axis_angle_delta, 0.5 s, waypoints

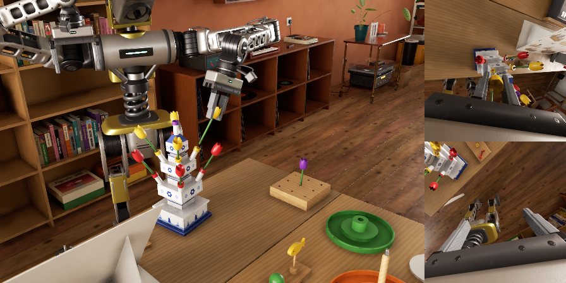R 240 -200 1237, 0 0 -100, 0 -100 0, 110. L 487 152 1108, 16 -37 -91, 33 -85 41, 25. Base. Camera 1525 -210 1505, -87 29 -40, 33 94 -3

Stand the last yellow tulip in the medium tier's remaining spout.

left position: -0.3 -1.5 -2.9; rotation: -0.29 -0.62 0.73 0.6; gripper: 0.0
